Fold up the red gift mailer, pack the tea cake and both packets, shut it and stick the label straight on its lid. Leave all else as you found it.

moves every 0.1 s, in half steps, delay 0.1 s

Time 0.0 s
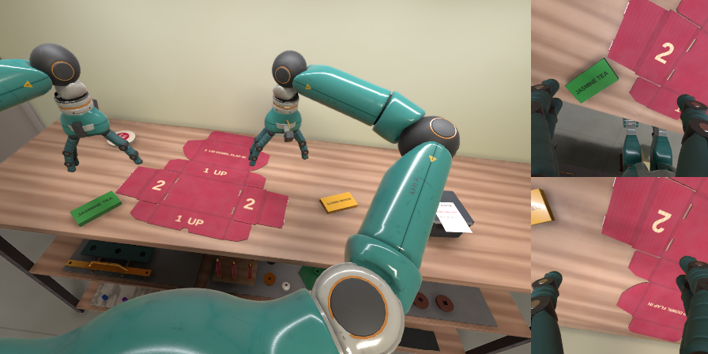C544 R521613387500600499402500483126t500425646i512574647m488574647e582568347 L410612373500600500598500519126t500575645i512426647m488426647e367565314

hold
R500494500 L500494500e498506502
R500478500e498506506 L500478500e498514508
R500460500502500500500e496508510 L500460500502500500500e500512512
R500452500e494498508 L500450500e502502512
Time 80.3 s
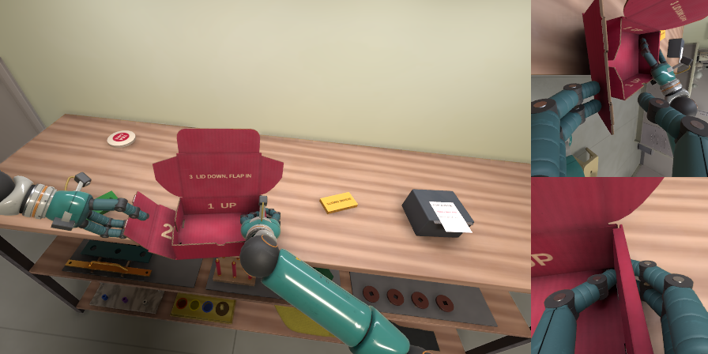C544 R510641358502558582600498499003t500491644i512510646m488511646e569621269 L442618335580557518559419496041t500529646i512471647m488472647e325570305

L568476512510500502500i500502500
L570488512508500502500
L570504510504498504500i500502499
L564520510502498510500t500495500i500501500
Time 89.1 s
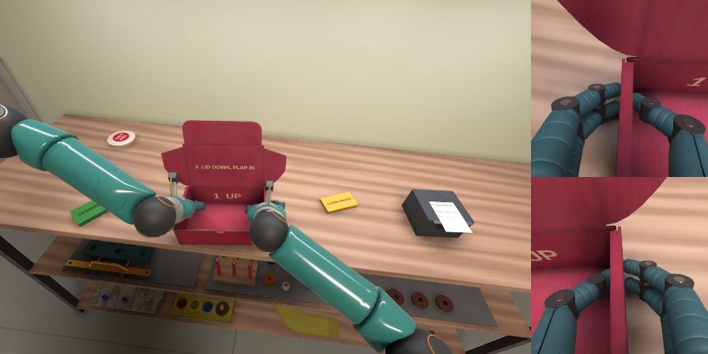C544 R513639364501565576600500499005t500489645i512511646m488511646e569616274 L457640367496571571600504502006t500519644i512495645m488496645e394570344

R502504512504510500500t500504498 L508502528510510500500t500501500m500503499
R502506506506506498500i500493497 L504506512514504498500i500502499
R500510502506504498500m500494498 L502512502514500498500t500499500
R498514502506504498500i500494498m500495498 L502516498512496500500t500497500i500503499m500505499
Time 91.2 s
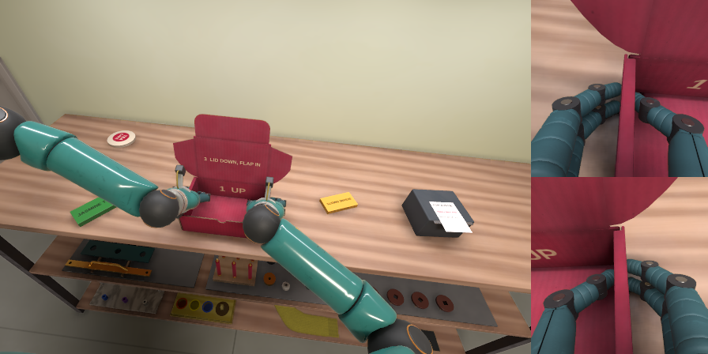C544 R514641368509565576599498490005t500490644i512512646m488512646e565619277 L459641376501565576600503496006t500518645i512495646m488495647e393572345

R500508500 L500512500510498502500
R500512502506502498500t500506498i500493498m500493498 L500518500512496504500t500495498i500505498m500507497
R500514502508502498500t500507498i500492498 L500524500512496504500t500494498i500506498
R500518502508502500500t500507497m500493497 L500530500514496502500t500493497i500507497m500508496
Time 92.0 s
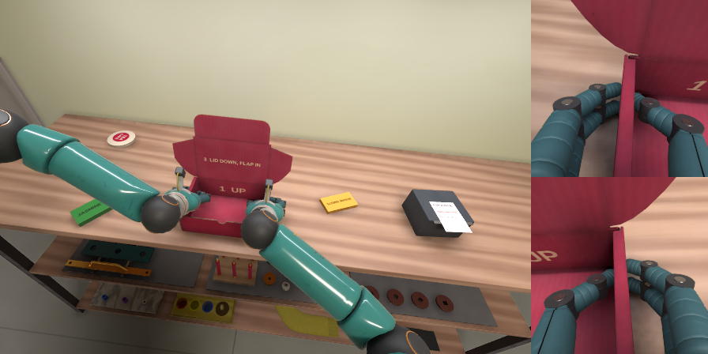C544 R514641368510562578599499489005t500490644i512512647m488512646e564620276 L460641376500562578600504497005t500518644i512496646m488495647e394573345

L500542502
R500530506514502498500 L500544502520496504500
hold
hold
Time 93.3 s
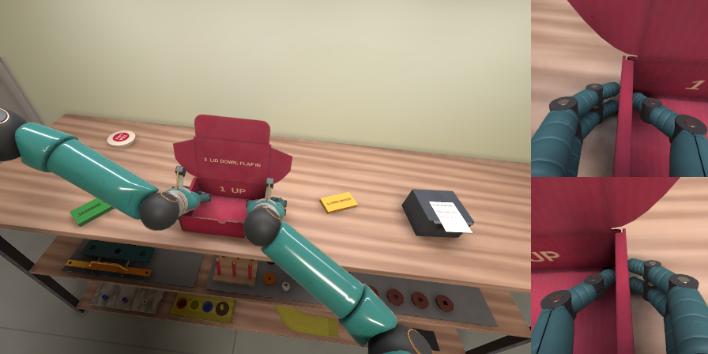C544 R514641368507563577600500491013t500486644i512516647m488516647e565620276 L460641376501563577600504496012t500521644i512492646m488491647e393573345

Rt500486501 Lt500511501i500482500
L500506498502500500500t500503500
Lt500498500
R502500498 L498502496500500500500m500499500
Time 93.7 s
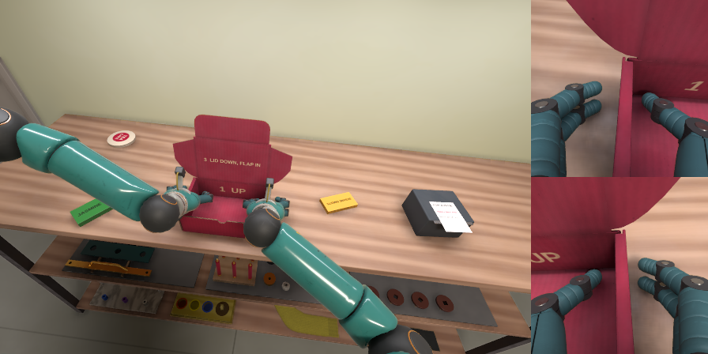C544 R514640368507562578600500491042t500471645i512529647m488529647e565620276 L460640376501562578600504496045t500534645i512472646m488471646e394573345

R502490496498500500500 L498492492498500500500
R502472490492500502500e508476510 L498474486492500500500
R500444480484500502500e508456524 L500448478484502498500
R498426470478498502500e508444530 L500430472478504498500
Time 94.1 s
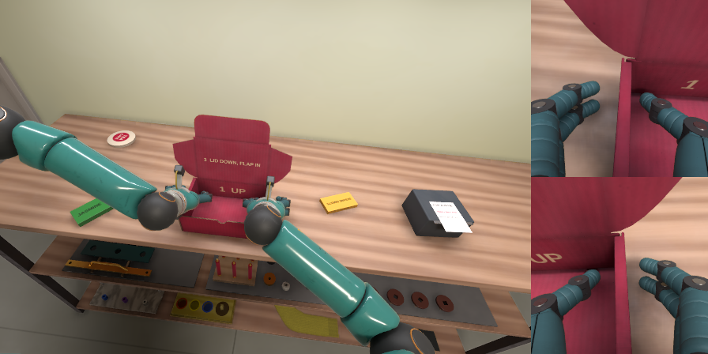C544 R514638367507565576600500491043t500470645i512530647m488530647e566618276 L460638374501565576600504495044t500532645i512470646m488470646e392571344

R498420462474494500500 L500428470478504498500
R504430454472482492500t500493500i500506499m500506500 L500440474480504498500t500507500i500492500m500493500
R510446442472460482500t500485500i500514499m500515500 L502464484486502500500t500515500i500484500m500484500
R514460430472440474500t500478500i500522500m500522500 L502484494t500523500i500477500m500477500
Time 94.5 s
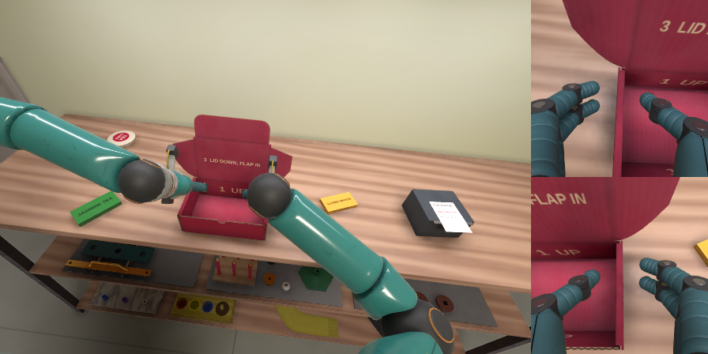C544 R514622359504577564600497497046t500468645i512531647m488531647e568606282 L460624368505576565600500492047t500533645i512469647m488469646e386561342

R517468422472428470500t500474500i500526500m500526500 Lt500526500i500474500m500474500
R515474422472422468500i500521500m500520500 Lt500520500i500481500m500481500
R512480430476418468500t500487499 L498502500
R512488440482414468500
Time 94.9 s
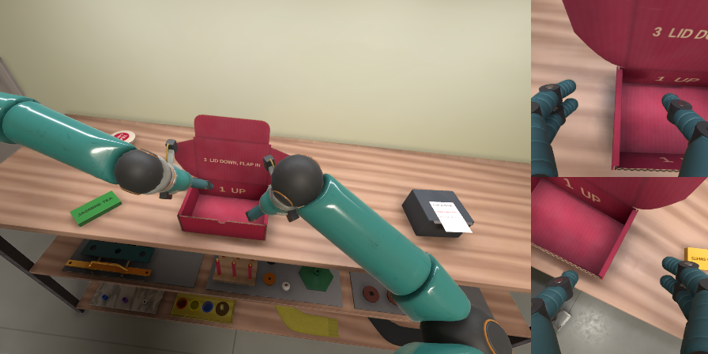C544 R517615342494588547586480548100t500441646i512558647m488558647e576594276 L460622367505577563600500492102t500560646i512441647m488441647e386559342

R510496452488410468500 Lt500501500
R508498460492408468500t500499500
R508500462492406468500
R508500462492406468500 L500500500
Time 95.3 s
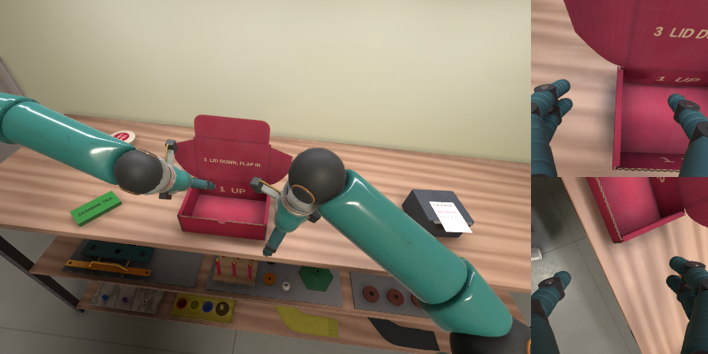C544 R519613331490594533533472590110t500435645i512563647m488562647e579588271 L460622367505577563600500492110t500564646i512438647m488438647e386559342

R506502462492406470500t500501500e506478490
R506502462492406470500e508466488
R506500462494408468500e506470492
R504500464494412470500e504464492
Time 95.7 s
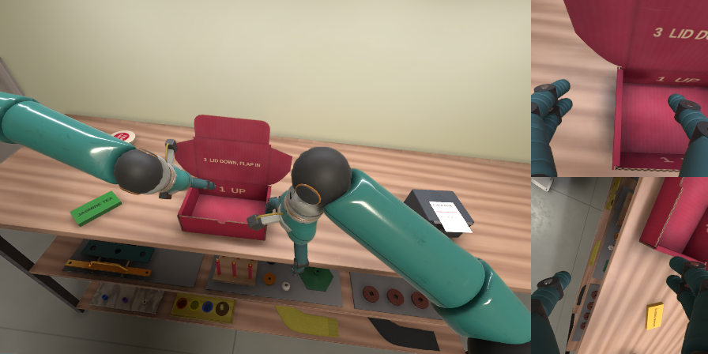C544 R521613322493597522460477589110t500436645i512563647m488562647e581583268 L460622367505577563600500492110t500565646i512438647m488438647e386559342

R504498468494420474500e502470494
R504500474494440480500e502482496
R502502486496470490500
hold
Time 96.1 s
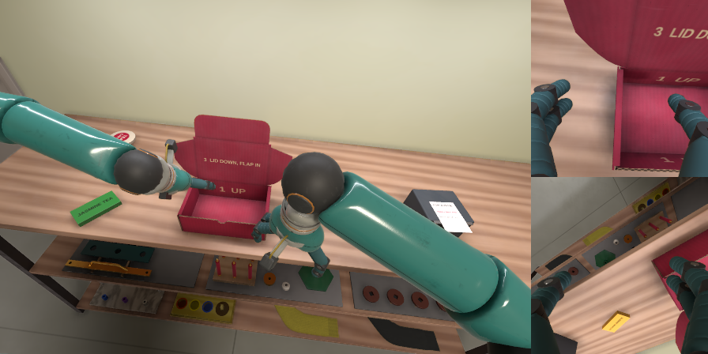C544 R522613315501599517416492553109t500436645i512563647m488562647e582577267 L460622367505577563600500492110t500565646i512438647m488438647e386559342

hold
R500502500500500500500 L466492482
L434484462496502500500e436476484
L418478455486504502500
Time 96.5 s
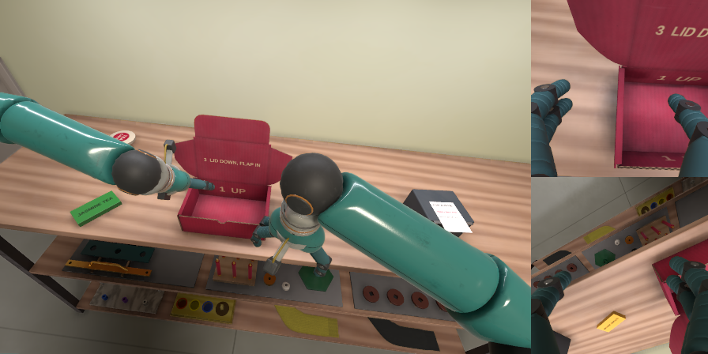C544 R522613315502599516413493550109t500436645i512563647m488562647e582577267 L458621365505577563600501492110t500565646i512438647m488438647e384559342

R500498500 L418478457476508506500
L420478459464510508500
L420478459454512510500
L422476459450514510500
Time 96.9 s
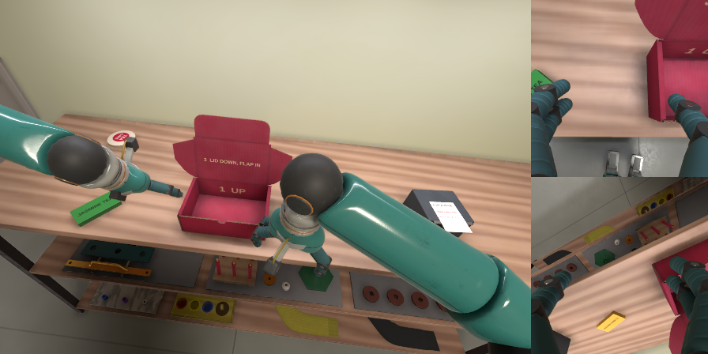C544 R522613315502599516413493550109t500436645i512563647m488562647e582577267 L440617356505587549599501487110t500565646i512438647m488438647e364554335

L424478461452516510500
L436482468460512508500
L452488476470508506500
L476494488484504504500
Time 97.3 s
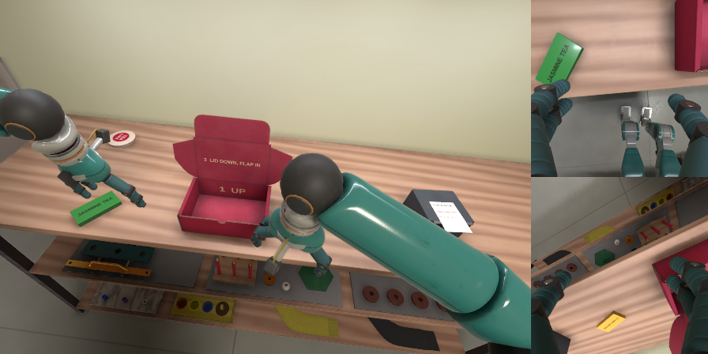C544 R522613315502599516413493550109t500436645i512563647m488562647e582577267 L425612346504598517597500476110t500565646i512438647m488438647e349552326

L492498496494502502500
L500500500
hold
hold
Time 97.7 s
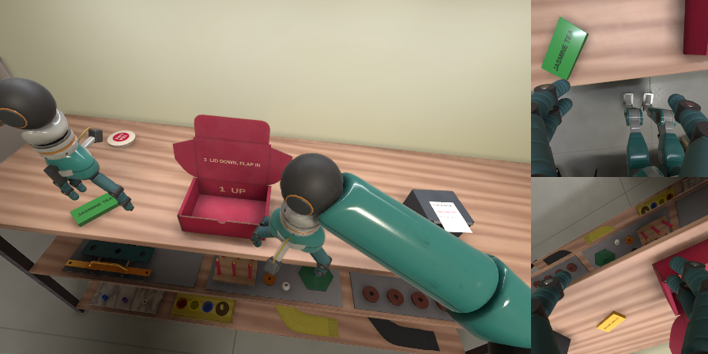C544 R522613315502599516413493550109t500436645i512563647m488562647e582577267 L422611344503599510596500474110t500565646i512438647m488438647e347553324

B506505498
B515513495
B525521492
B532526491
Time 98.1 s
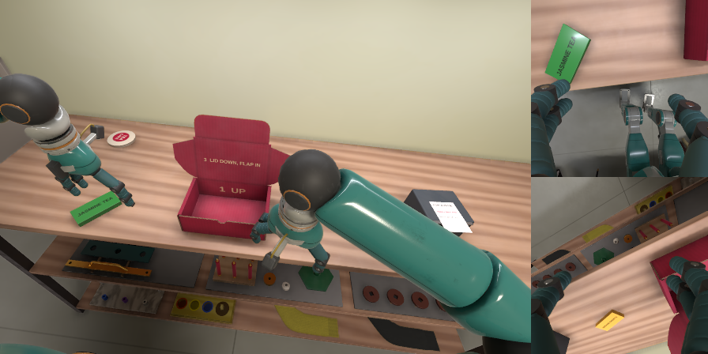C544 R521613318502599517414493550109t500436645i512563647m488562647e580577269 L421611349503599510596500473110t500565646i512438647m488438647e346553328

B535529490
B533527490
B528522491
B518515494
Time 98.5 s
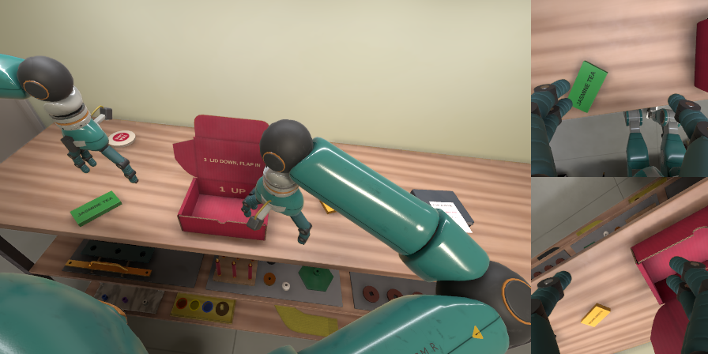C544 R516613334502599516415493553109t500436645i512563647m488562647e574577282 L416612367503599510595500470110t500565646i512438647m488438647e342553347

B507507497
hold
hold
hold
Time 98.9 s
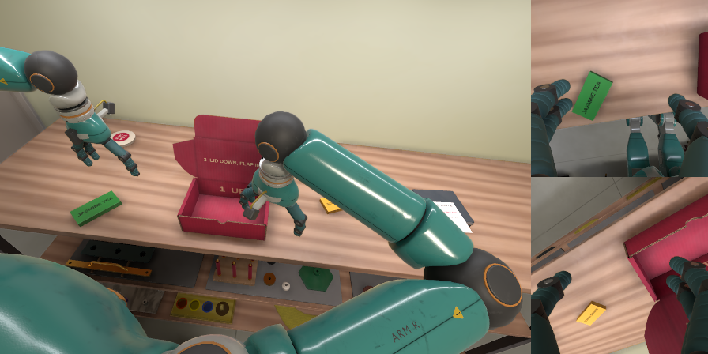C544 R515613336502599516416493554109t500436645i512563647m488562647e572577286 L416611371503599510595500469110t500565646i512438647m488438647e340553355

L500502504
hold
hold
hold
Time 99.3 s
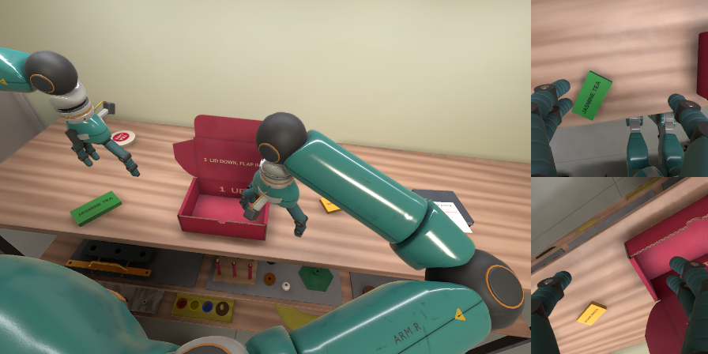C544 R515613336502599516416493554109t500436645i512563647m488562647e572577286 L416612371503599510595500469110t500565646i512438647m488438647e340553354

R542504520498482498500t500495500i500505499m500506499 L482502542t500501500i500498500m500498500
R584508541494466498500 L463504586
R604510549492460498500i500504500 L455506604m500498500
R602508551494458498500m500502500 L455506604
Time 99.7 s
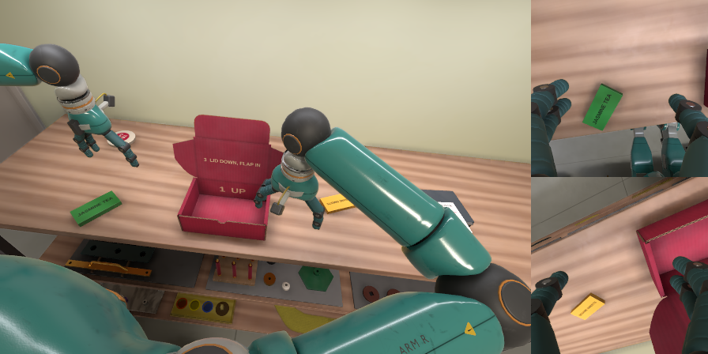C544 R526614342501599513408495540118t500432645i512567646m488567646e573578282 L411612382503599509595500469112t500566646i512436647m488436647e339554353

R598508553494458496500 L455506602
R596508555494458496500 L455506602
R590506563494458496500 L457506602e514506512
R586504571494458496500 L457506604e522504516
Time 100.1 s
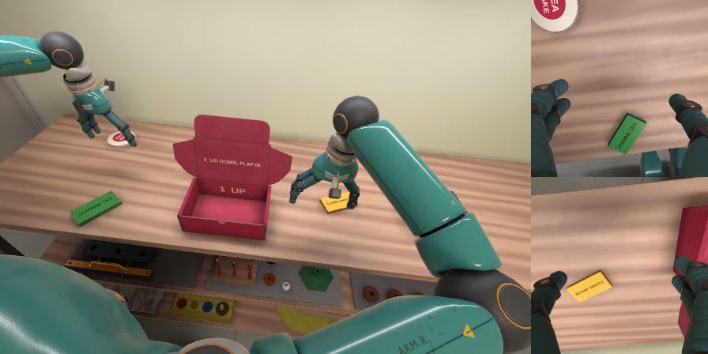C544 R547616354498600509401497510120t500431645i512568647m488568646e574579281 L401613404503600509595500469113t500566646i512436647m488435647e338557354

R575504579494458496500 L457504602
R567508580496458496500 L455506602
R550522566496462496500 L457508602
R534534548496468494500 L459514598
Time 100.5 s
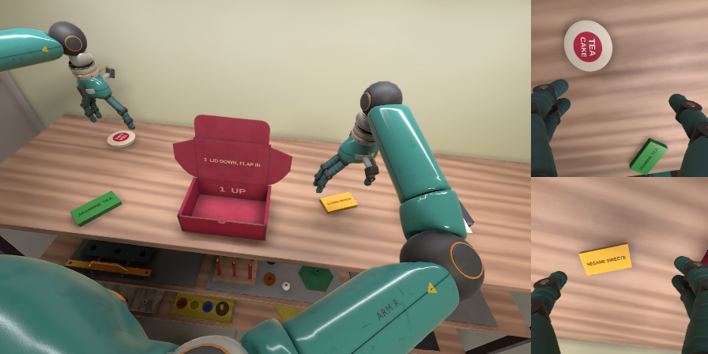C544 R563617370497600504402498480120t500431645i512568647m488568646e568581294 L391615426503600509595499469113t500566646i512436647m488435647e345559359

R516528526498480496500 L465532582
R504514510500490498500 L474546560504498500500
R500504502 L486534532
hold
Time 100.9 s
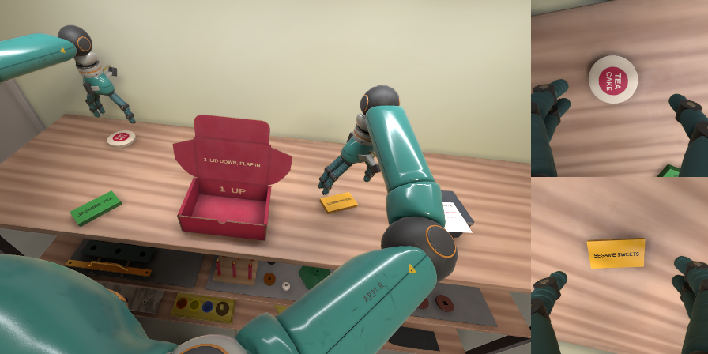C544 R567622374499600502405499468120t500431645i512568647m488568646e564582301 L384622441504599510595500470113t500566646i512436647m488435647e355565366

hold
hold
hold
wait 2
L502498500
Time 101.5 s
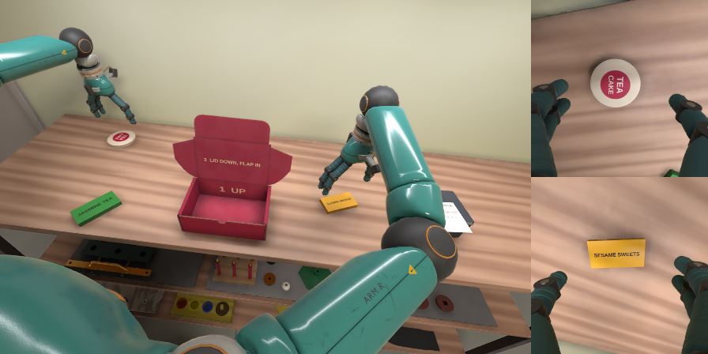C544 R567622374499600502405500468120t500431645i512568647m488568646e564582301 L383622442503599511595500470113t500566646i512436647m488435647e355566366

hold
hold
hold
R502530504 L494530498t500499500m500501500
R504558506 L490558496
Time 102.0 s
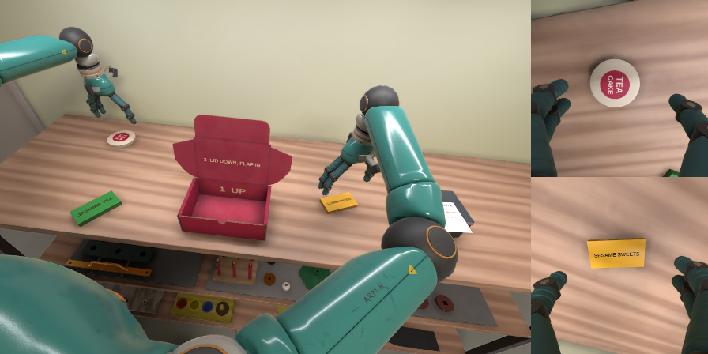C544 R567622374499600502405500468120t500431645i512568647m488568646e564582301 L384622442503599511595500470113t500566646i512436647m488435647e355566366

R504572506 L490570496498500500500
R502566506 L494566496
R500558502 L496560498
R500546500t500506500i500496500m500495500e502512492 L498548498t500496500i500503500m500504500
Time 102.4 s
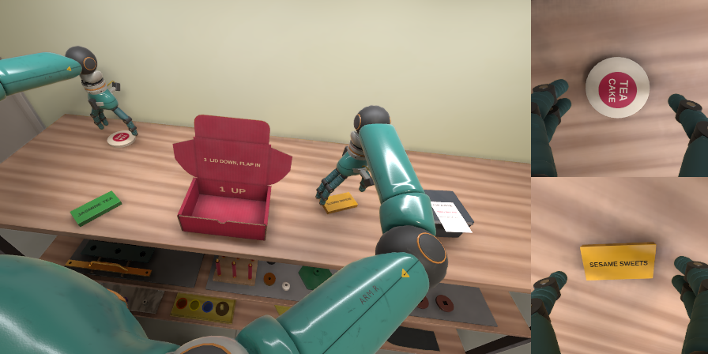C544 R567636376499600502405500468120t500431645i512568647m488568646e564588301 L382635441503599510595500470112t500565646i512436647m488436647e353571366

R500530500t500513500i500488500m500488500e502504494 L500532500t500489500i500511500m500512500
R502516500t500512500m500488500e500506498 L500518500t500489500
R500510500t500508500i500489500m500488500 L500508500t500492500i500511500m500511500
Rt500505500i500496500m500495500 L500504500t500495500i500510500m500505500
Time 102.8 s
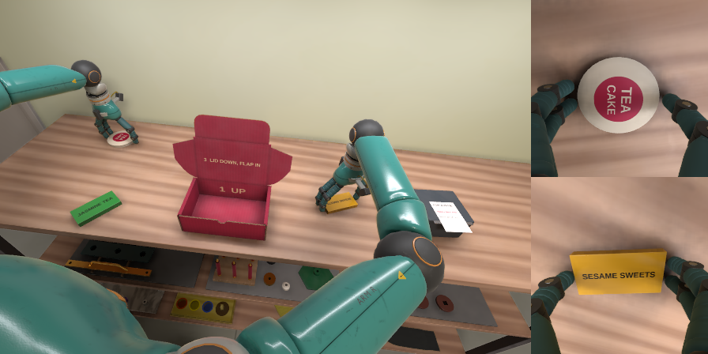C544 R567643376499600502405500468100t500441645i512558647m488558647e564591300 L382643441503599510595500470094t500556646i512444647m488445647e353575366

Rt500495501i500499501m500499501 L502506500t500496500i500504500m500506500
Rt500500502i500496501m500497501 Lt500507500i500498500
Rt500505502i500493501m500493501 Lm500506501
Rt500510501i500489500m500489500
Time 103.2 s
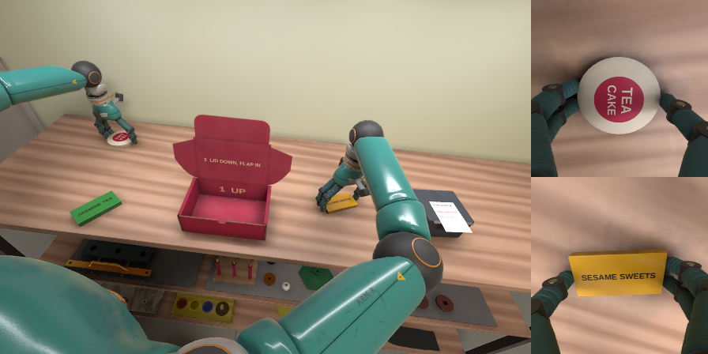C544 R567643376499600502405500468099t500440646i512557647m488556647e564591300 L381643441503599510595501470089t500554646i512448647m488447646e353575366

Lm500507501
Rt500510500i500490500m500490500 Lm500506501
hold
R502496500 L502498500t500493500i500501500m500503501
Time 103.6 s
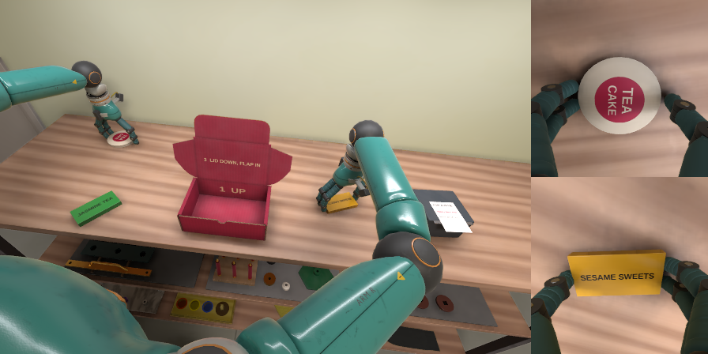C544 R567643376499600502405499468095t500442646i512554646m488553647e564591300 L381643441502599510595501470096t500560646i512447647m488447646e353575366

R502456500 L502458500t500489500i500504500m500506501
R500412500502502498500 L502412498t500486500i500507500m500508500e496456494
R494388494 L504388492t500489500i500507500m500508500e494446492
R486396482500502500500 L508396480t500492500i500507500m500507500e492450488
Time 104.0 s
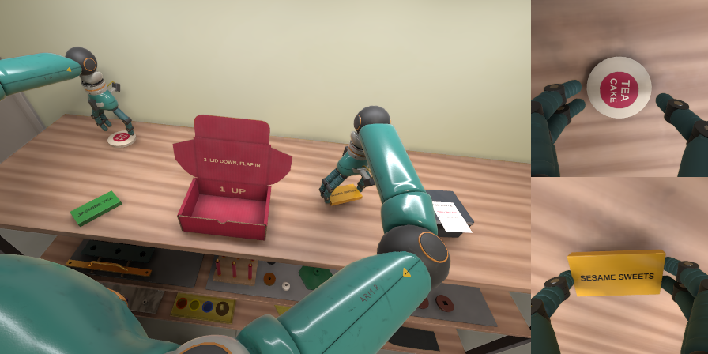C544 R567631375499600503405500469094t500442646i512553646m488553647e564587300 L382631441503599510595500470078t500548646i512452647m488454647e353570366

R468422462500510500500 L520420456t500504500i500502500m500499500
R452450440502518500500e530480448 L530442432t500502500
R439474424504526500500e536476430 L541464412
R429492420504530502500e532480428 L545484402
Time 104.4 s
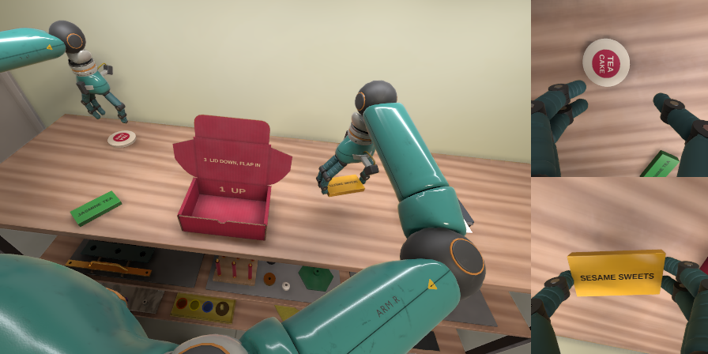C544 R560616366500600504403501477094t500441646i512553646m488553647e568580295 L387615430503599511595500470075t500547646i512455647m488455647e348561361

R419500423504532502500e522490444 L547494400
R410494433504534502500e514490460 L549494400
R404494441504534502500e506488480 L549498398
R400490447504532502500 L549496398
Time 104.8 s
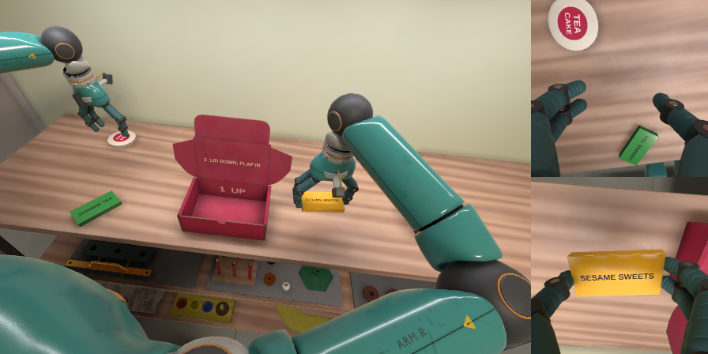C544 R542615350502600507400502502094t500441646i512553646m488553647e573576282 L398613408503599511595500470075t500547646i512455647m488455647e339558355

R398488451504532502500 L549496400
R400488455504532502500 L549498400
R420490463502526502500 L547496400
R442492472502518502500 L545496402
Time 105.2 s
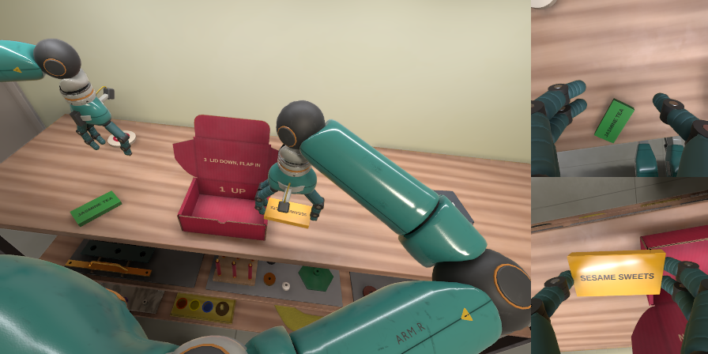C544 R521612340504599510403501524094t500441646i512553646m488553647e572575285 L408613387503599511595500470075t500547646i512455647m488455647e337556353

R468496486500510502500 L541496414498502500500e520486508
L534498432e522484508
L518498462498500500500
R500500500500500502500
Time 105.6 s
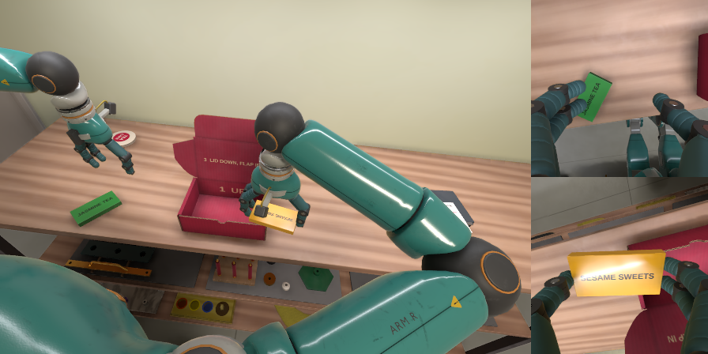C544 R515612337504599510405501531094t500441646i512553646m488553647e571575289 L417612370503599510595500469075t500547646i512455647m488455647e341553354

L500500500
hold
hold
L500500500
hold
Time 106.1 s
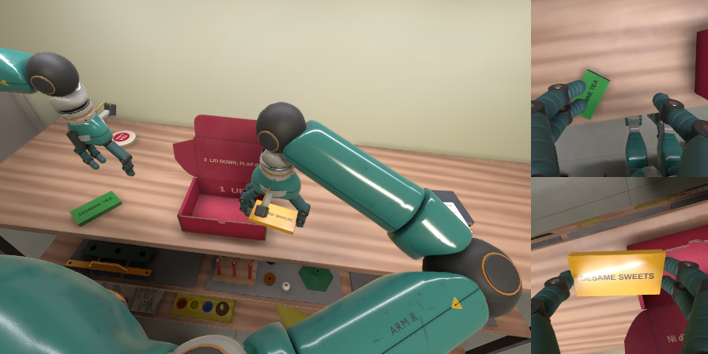C544 R515612337503599510405500531094t500441646i512553646m488553647e571575288 L417612370503599510595500470075t500547646i512455647m488455647e341552355

R502500500
hold
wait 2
L482504542t500509500i500491500m500491500
L461510584t500517500i500482500m500483500
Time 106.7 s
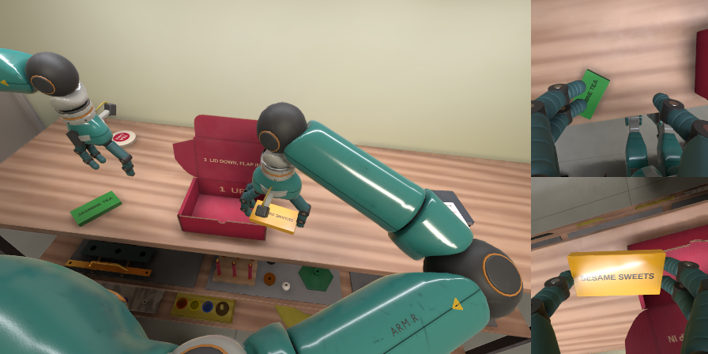C544 R516612337503599510405500531094t500441646i512553646m488553647e571575288 L417612370503599510595500469075t500547646i512455647m488455647e341552355

L451514602t500518500i500482500m500482500
L451512600t500513499i500488499
L453510600t500506499
L453510600
